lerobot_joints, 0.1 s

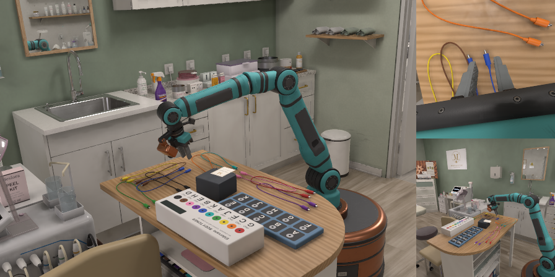R joints 21 20 81 -8 97 -23, 729 -284 83, -35 -2 -94, -6 100 0, 28. Base. Camera 1858 1048 740, -65 -69 -32, -71 70 -6
{"j1.pos": 20.5, "j2.pos": 20.3, "j3.pos": 81.3, "j4.pos": -8.2, "j5.pos": 97.0, "j6.pos": -23.4, "grip.pos": 25, "forward.pos": 0.0, "left.pos": 0.0, "turn_left.pos": 0.0}

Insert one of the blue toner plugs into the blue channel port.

{"j1.pos": 19.1, "j2.pos": 25.3, "j3.pos": 79.8, "j4.pos": -13.1, "j5.pos": 104.8, "j6.pos": -24.1, "grip.pos": 25, "forward.pos": -0.1, "left.pos": 0.1, "turn_left.pos": 0.0}
